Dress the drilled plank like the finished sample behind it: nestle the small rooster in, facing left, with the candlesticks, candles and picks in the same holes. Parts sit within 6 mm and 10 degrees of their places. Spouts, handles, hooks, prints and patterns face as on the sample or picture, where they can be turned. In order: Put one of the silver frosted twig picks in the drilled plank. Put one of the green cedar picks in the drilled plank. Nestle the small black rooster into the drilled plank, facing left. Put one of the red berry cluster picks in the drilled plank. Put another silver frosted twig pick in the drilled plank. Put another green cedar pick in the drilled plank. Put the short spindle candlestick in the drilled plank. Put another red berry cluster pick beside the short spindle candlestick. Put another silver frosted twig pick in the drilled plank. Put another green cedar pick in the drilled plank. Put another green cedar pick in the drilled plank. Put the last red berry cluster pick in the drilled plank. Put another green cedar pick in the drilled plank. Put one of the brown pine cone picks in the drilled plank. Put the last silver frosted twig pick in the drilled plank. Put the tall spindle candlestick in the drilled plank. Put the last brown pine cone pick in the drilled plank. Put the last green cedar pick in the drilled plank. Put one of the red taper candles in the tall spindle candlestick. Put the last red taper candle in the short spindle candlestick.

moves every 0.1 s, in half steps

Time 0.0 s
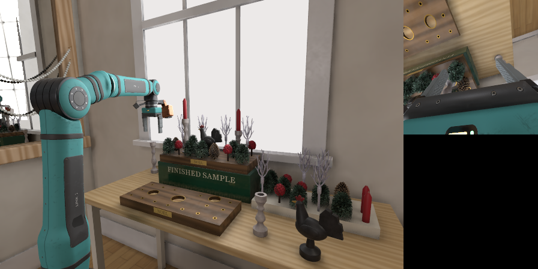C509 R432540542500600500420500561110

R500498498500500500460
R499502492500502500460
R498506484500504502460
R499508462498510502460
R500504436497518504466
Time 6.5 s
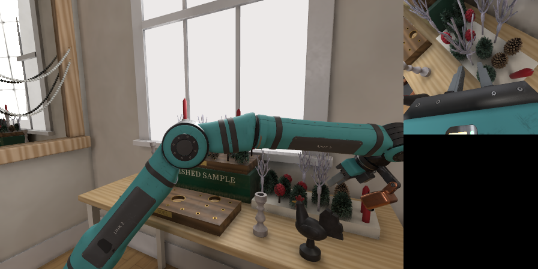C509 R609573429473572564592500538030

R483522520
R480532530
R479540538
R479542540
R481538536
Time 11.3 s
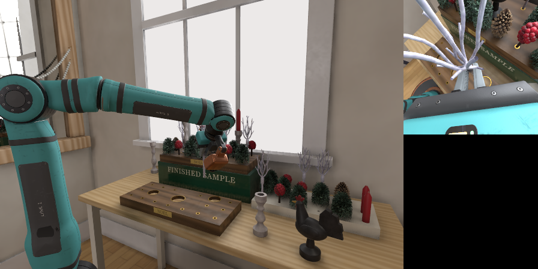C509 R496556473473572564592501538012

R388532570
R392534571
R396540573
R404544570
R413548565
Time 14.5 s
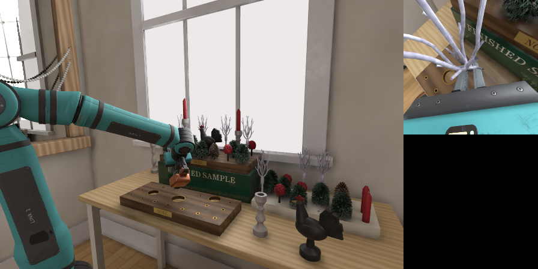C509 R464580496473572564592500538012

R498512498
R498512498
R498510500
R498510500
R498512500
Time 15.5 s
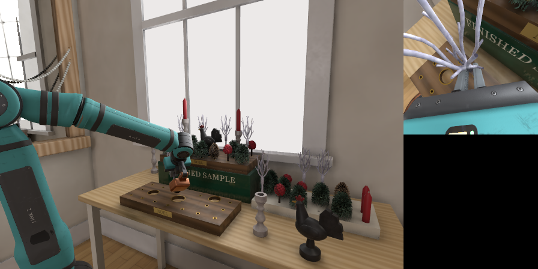C509 R463585496474572564592499538012

hold
hold
R498498500500500500500
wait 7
R498498500500500500518
hold
hold
hold
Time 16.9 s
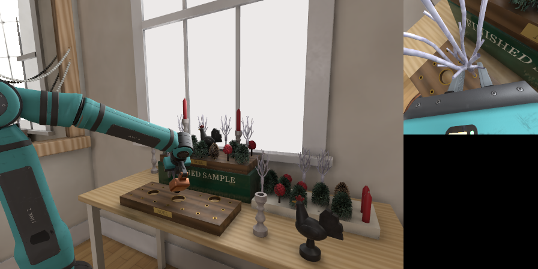C509 R463585496474573564592499538030

hold
hold
hold
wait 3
R500500502494500499500
R499502506488500498500
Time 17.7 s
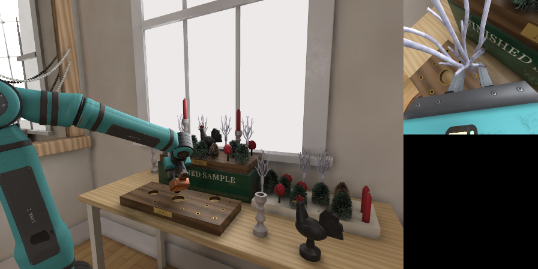C509 R463585496474573563592499538030

R499502506488500498500
hold
hold
hold
R500498498500500498478
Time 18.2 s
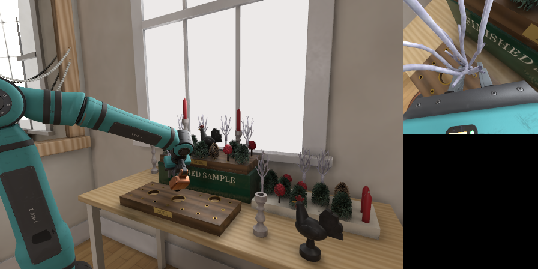C509 R463586497475576559592501538030

hold
R498498500
R498498500500500500500
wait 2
R498496498502500500500
R499494494508500503500
R501492490512500504500
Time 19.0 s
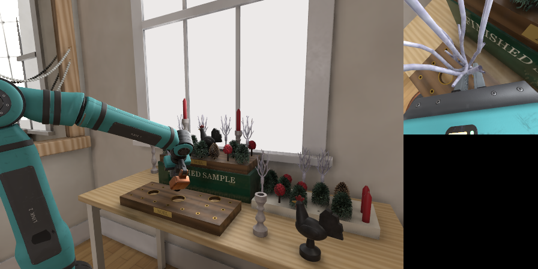C509 R463586497475576560592500538012

R501492490512500504500
R501494494508500503500
R498498498
R496504501500500500500
R494506501498500498500
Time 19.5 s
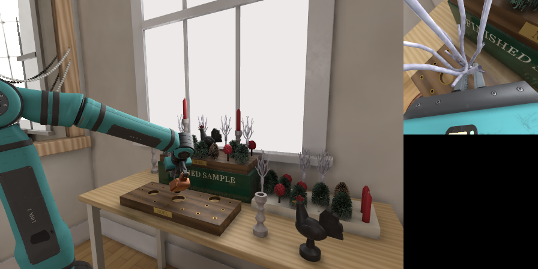C509 R464585496474572564592500538012

R494504501
hold
hold
R496498499500498500518
hold
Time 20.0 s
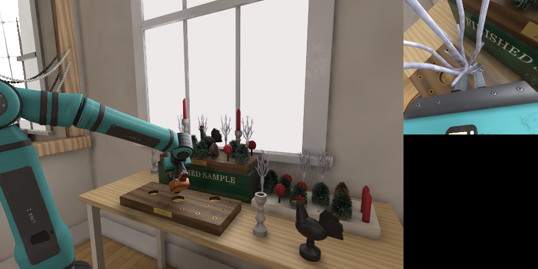C509 R463586496475573564592499538022

hold
hold
hold
hold
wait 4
R499498496504500497500
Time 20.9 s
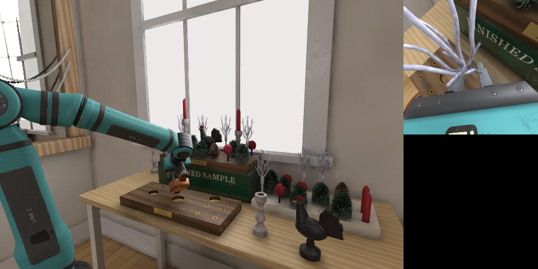C509 R463586496474573564592499539030

R497498492509502493500
hold
R497498494505500495500
R498498498
hold
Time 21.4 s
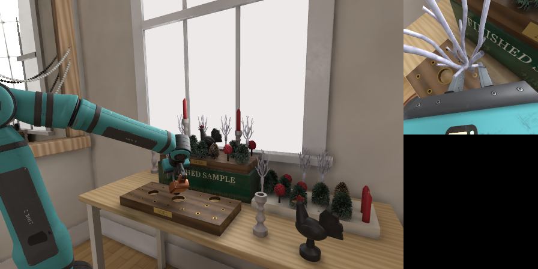C509 R463586495477571566592494539030

hold
R498498498500500500478
hold
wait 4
R500498500498500502500
R504496503497500506500
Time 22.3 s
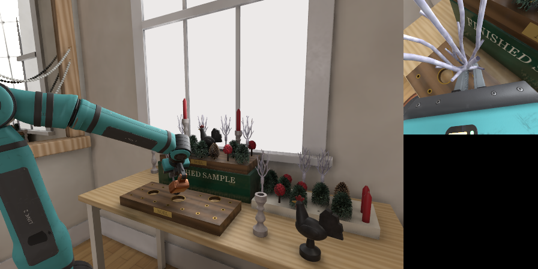C509 R463586495477571566592494539012

R506494503495500509500
R506492503495500509500
hold
R498498502
R494504501500500498500
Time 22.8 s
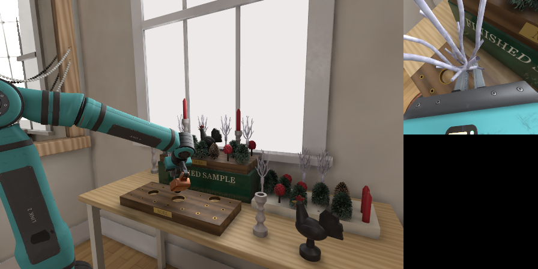C509 R464585496473572564592500539012

R494506501
R494502501
hold
hold
R498498500500500500500
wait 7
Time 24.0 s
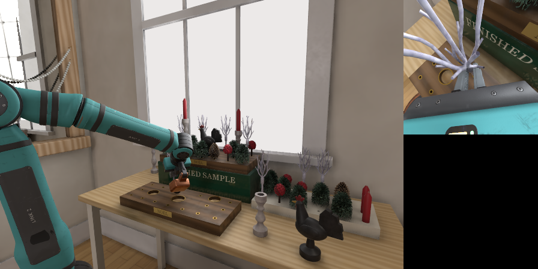C509 R463586496474572564592498539012

R498498500500500500518
hold
hold
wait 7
R501490492500500502500
R504482482498500502500
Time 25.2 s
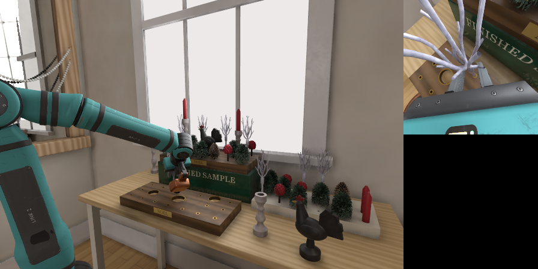C509 R463585496474572564592499539030

R510466469
R514452457
R517442450
R519436448
R516428458
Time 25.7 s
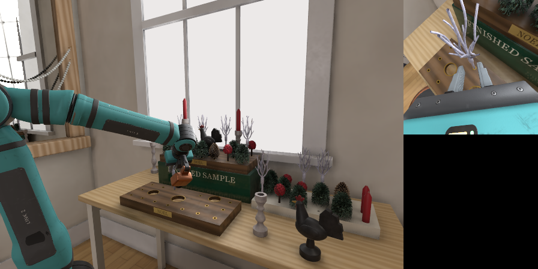C509 R467575487474573563592500539030

R512418471
R504398484
R503386492
R505392493
R516412486498500500500
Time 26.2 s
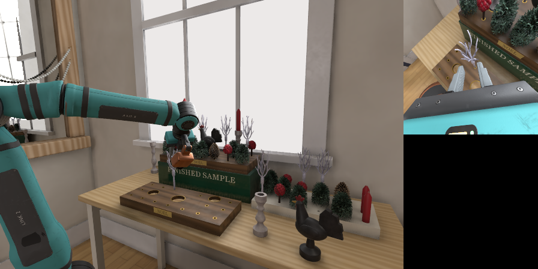C509 R468554483474573563592500538030

R538438471494502499500
R562458456490502497500
R584476440487502494500
R599490434483502494500
R608500431479504493500
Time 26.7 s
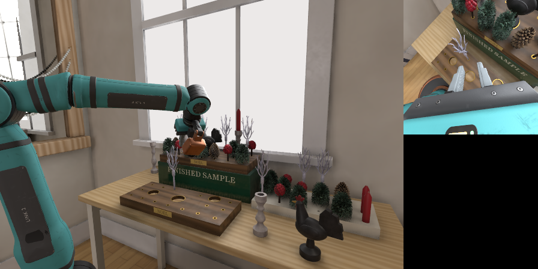C509 R483545473477578558593500537030

R612504434479504491500
R615508436479504491500
R617512441479504491500
R618516445477504491500
R619520451477504491500
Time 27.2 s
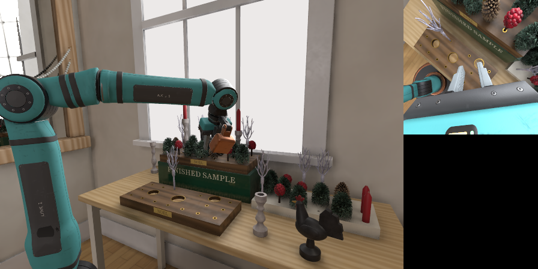C509 R508547460483588545594500534030

R619522455477504491500
R620524459479504491500
R622524465479504491500
R623526470479504493500
R624530474477504493500
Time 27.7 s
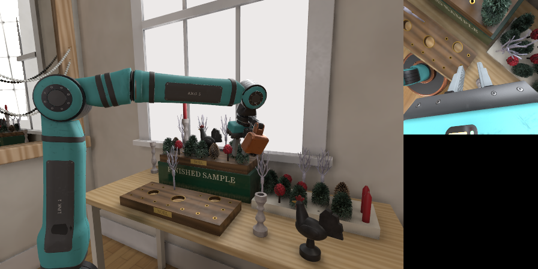C509 R535552451490595530595500532030

R624532478477504493500
R621534484479504491500
R621536488479504491500
R620540491479504491500
R620544495479504493500
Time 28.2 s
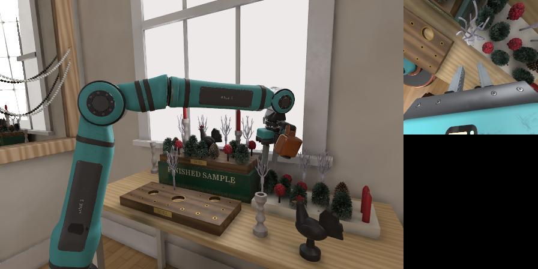C509 R563560448495599514596500529030

R617550499481504493500
R611556502483504494500
R592560504487502494500
R570560505491502495500
R542550501494502497500
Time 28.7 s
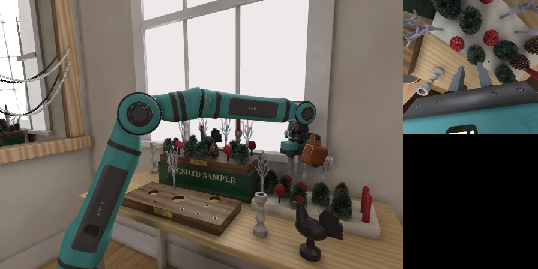C509 R586573448499600502596500527030

R522536501496502497500
R508518499
hold
hold
hold
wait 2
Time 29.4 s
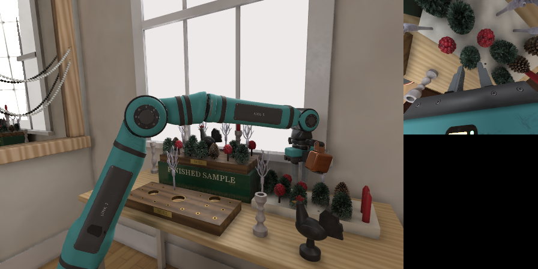C509 R590578448500600500597500526030

hold
hold
R496496501
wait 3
R496496499500500500535
hold
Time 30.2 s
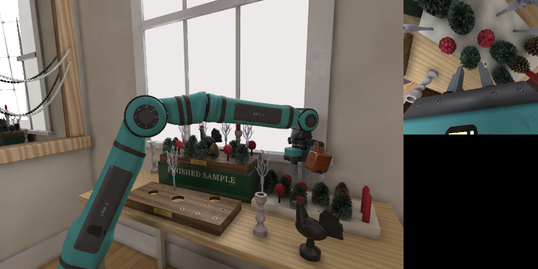C509 R589578449500600500597500526044

hold
hold
R498498500
R498508500
R498520500
R498540500
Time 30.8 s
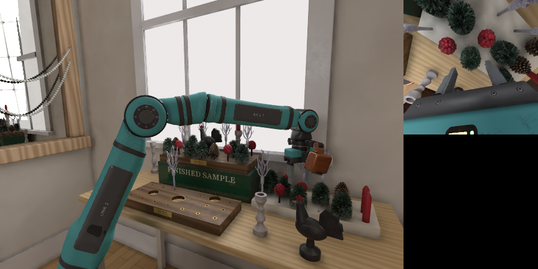C509 R589580449500600500597500526065

R496554499
R496560499
R496556499
R498544500
R498532500
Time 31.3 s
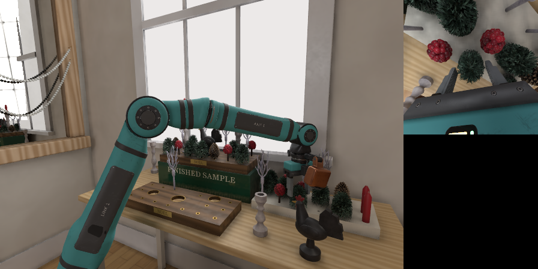C509 R589592449500600500597500526065

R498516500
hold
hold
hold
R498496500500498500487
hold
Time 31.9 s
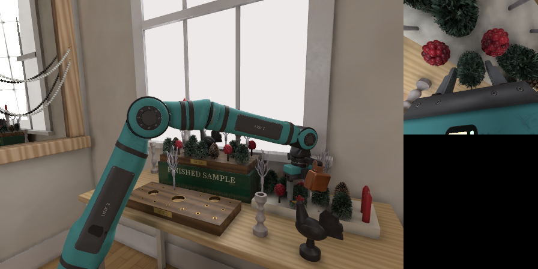C509 R589595449500600500597500526062

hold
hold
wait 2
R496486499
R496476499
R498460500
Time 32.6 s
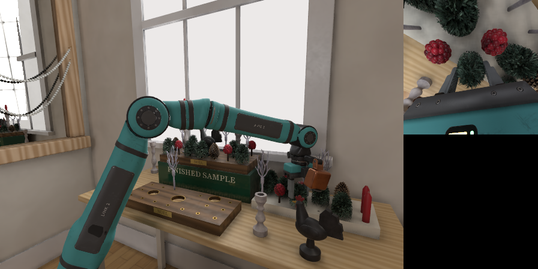C509 R589592449500600500596500527056

R498452500
R494442499
R485434494
R460434483500496500500
R435438471500494500500
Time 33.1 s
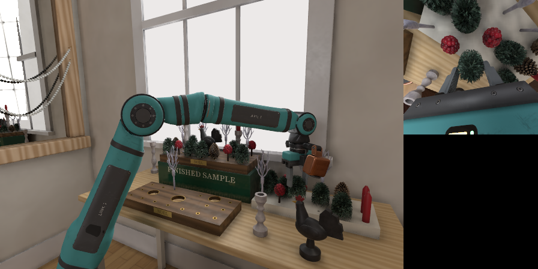C509 R586580447500600500596500528056

R406448463500488500500
R386458461500486500500
R373468465500484500500
R369474471500484500500
R367482481500484500500
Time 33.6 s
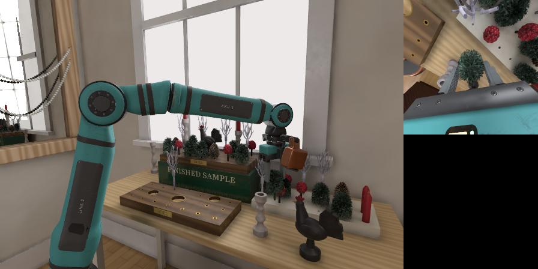C509 R560572439500600500592500538056

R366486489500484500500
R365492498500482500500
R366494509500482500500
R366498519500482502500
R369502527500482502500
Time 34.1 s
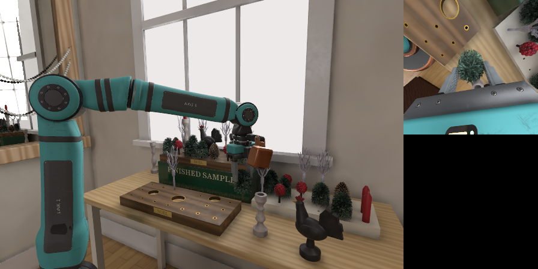C509 R531572440500600500587500550056

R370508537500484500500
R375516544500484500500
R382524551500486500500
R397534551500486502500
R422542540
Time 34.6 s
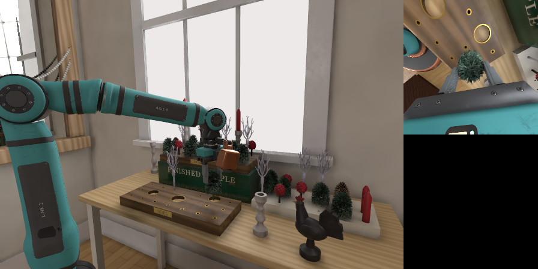C509 R505577450500600499580500560056

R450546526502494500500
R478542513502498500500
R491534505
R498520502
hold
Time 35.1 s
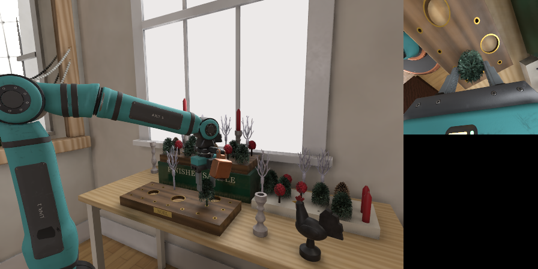C509 R501585453500600500579500561056

hold
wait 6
R498502498
R498506498
R498508498
R500508498
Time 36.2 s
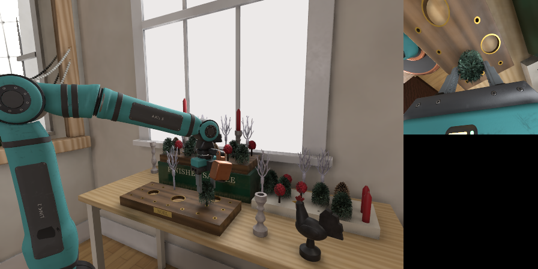C509 R501586453500600500579500561056

R500510500
R500510500
R498510500
R498510500
R498510500
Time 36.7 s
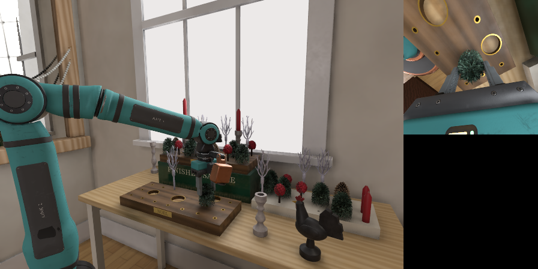C509 R501589453500600500579500561056

R498508500
R498506498
hold
hold
hold
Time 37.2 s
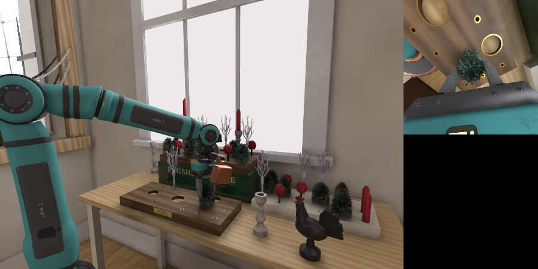C509 R501590453500600501579500561056

R498500500498500500510
R498500500498500500509
hold
hold
hold
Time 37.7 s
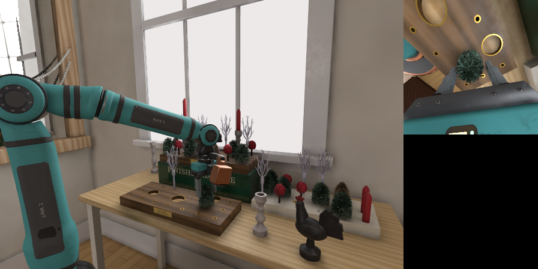C509 R501590453500600500579500561065

hold
hold
R498488498
R498474498
R501454496
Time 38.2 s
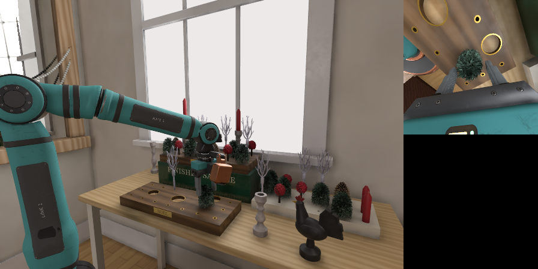C509 R501588453500600500579500561065

R507438493
R523430479
R541432463
R564440444502498500500
R580448432
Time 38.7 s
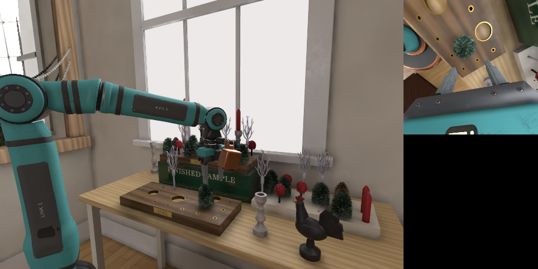C509 R510574446500600500579500562065

R589456423500498500500
R593460419
R593466417498498500500
R593468417
R593472417
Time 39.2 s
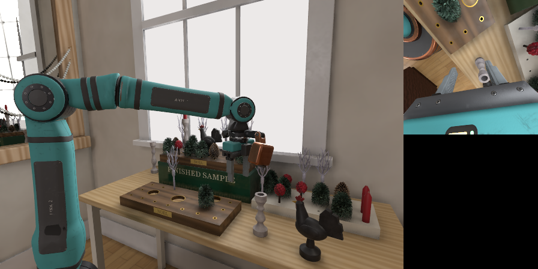C509 R531566428499600501578500563065

R593474417498498498500
R595478418
R595482418
R595484418500498500500
R594486415
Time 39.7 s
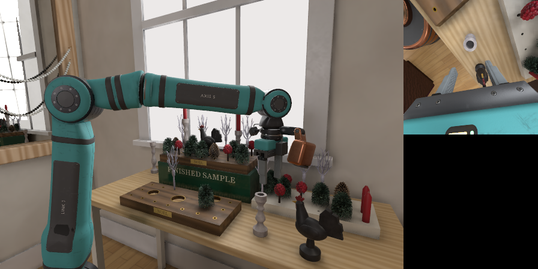C509 R550563412500600500577500563065

R596488416
R595492418498498498500
R595498418
R591506419
R580516430
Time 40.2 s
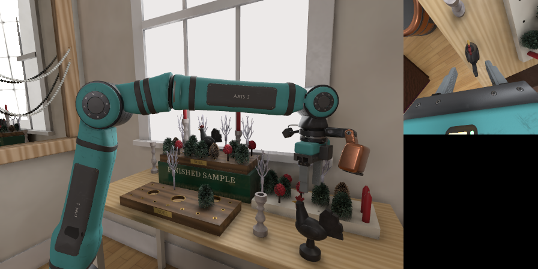C509 R574562392500600500576500565065

R564524444500498500500
R541526463
R523522477
hold
R501504496
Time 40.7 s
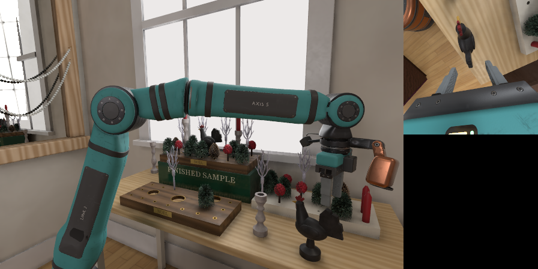C509 R582567385500600500576500565065

hold
hold
hold
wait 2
R496506497500502500475
R494518497
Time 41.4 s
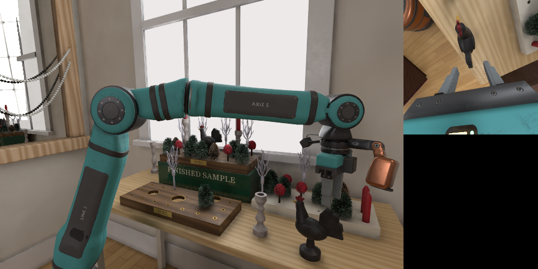C509 R582568385500600500576500565047

R495540495
R495556495
R496562497
R496558497
R496544499
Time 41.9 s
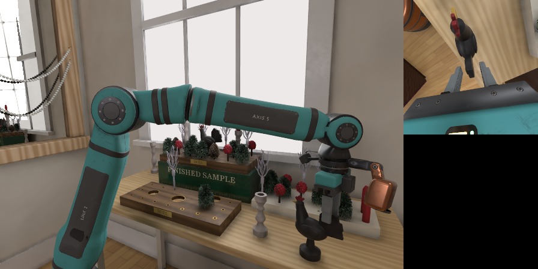C509 R582581385499600500576500565040

R496532499
R498516500
R498506500
hold
hold
hold
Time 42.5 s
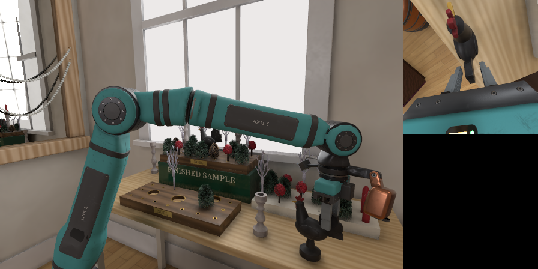C509 R582584385500600500576500565040

R498496500500500498466
hold
hold
hold
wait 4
R496486499
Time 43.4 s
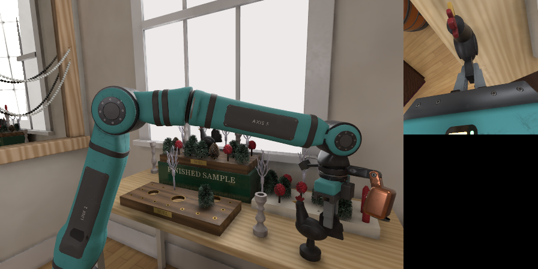C509 R582584385500600500576500565014

R494472501
R483448504500498500500
R468430510500494500500
R443418519500490500500
R418414528500486500500
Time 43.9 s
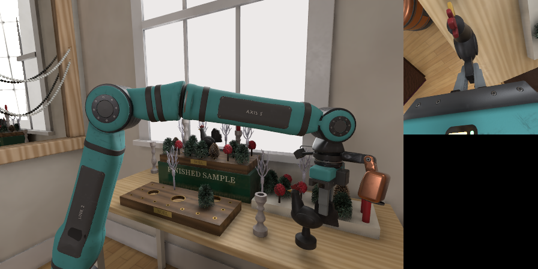C509 R577574386500600500574500567014

R400422537500482500500
R392432542500480500500
R391440548502480500500
R388446552502482502500
R388450556502484502500
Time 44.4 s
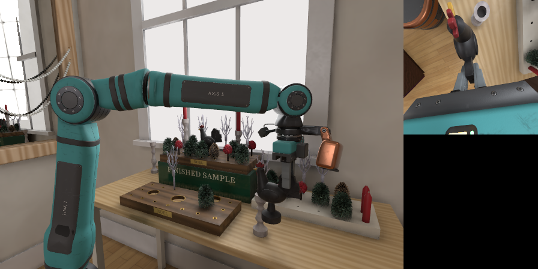C509 R554559395501600500564500577014

R389456562500484502500
R389458564500484500500
R390462568500484500500
R392466573502488500500
R393470577502490500500
